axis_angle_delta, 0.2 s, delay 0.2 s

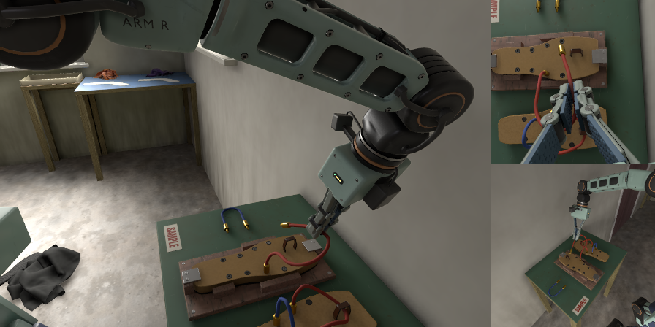R 620 130 925, -20 37 -91, 87 49 0, 5. Base. Camera 478 -281 1251, 3 90 -44, 100 -4 0

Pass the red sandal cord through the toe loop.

position: 2.4 -5.0 -3.0; rotation: 0.80 0.39 -0.45 16.2; gripper: 0.0
base: 0.0 0.0 0.0
